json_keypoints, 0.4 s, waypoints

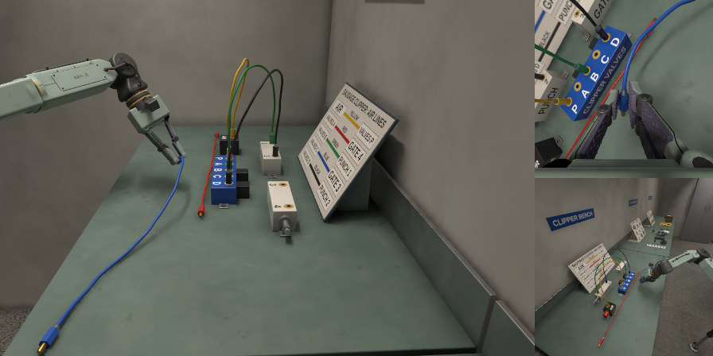R 795 -32 89, 55 -24 -80, -77 -53 -37, 14. Base. Camera 934 -1074 452, 8 92 -38, 100 -8 2
{"arm": {"points": [729.1, -3.2, 185.0, 807.8, -23.0, 94.9, 781.6, -40.9, 82.4]}, "base": [0.0, 0.0, 0.000]}

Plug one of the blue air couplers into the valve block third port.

{"arm": {"points": [755.8, -23.6, 157.6, 859.0, -47.4, 100.2, 849.2, -63.6, 92.9]}, "base": [0.1, 0.1, 0.000]}
